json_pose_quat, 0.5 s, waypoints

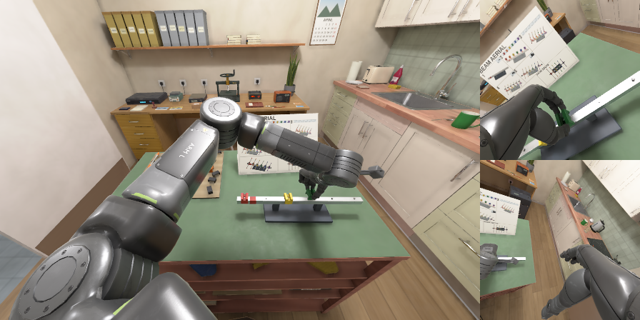R 445 -131 519, 0 0 -100, 100 0 0, 96, tips 15 -12 123, 21 106 124, 4 106 125, -13 107 122, -28 104 102. L 530 95 116, 0 0 -100, -81 -59 0, 25, tips 15 -26 124, 24 -66 125, 6 -66 125, -10 -43 56, -22 -42 51. Base. Head 38 36. Camera 76 53 555, 62 50 -61, 62 -79 -2
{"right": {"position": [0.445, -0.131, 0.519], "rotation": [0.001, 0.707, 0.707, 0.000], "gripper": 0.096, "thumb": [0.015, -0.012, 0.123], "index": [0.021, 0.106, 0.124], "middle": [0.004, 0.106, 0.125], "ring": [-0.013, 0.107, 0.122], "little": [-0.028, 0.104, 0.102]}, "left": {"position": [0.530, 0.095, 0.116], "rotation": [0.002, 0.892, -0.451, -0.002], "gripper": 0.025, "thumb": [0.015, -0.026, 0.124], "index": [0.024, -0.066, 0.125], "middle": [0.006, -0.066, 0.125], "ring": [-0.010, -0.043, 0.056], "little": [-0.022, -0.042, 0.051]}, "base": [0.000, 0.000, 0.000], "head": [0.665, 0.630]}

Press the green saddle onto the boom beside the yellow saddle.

{"left": {"position": [0.533, 0.094, 0.096], "rotation": [0.002, 0.889, -0.457, -0.002], "gripper": 0.010, "thumb": [0.016, -0.042, 0.120], "index": [0.023, -0.058, 0.124], "middle": [0.006, -0.059, 0.122]}}
